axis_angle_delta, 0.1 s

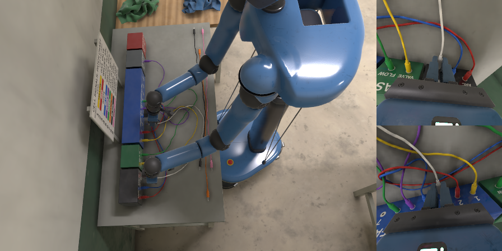R 532 77 902, 21 11 -97, 1 99 12, 11. L 534 371 901, 19 0 -98, 0 100 0, 12. Base. Camera 276 700 2343, 4 -38 -92, -100 4 -6

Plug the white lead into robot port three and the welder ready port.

right position: 0.1 0.0 0.0; rotation: 0.24 -0.87 -0.42 0.1; gripper: 0.0
left position: 0.2 -0.2 0.0; rotation: -0.10 -0.73 -0.68 0.5; gripper: 0.0
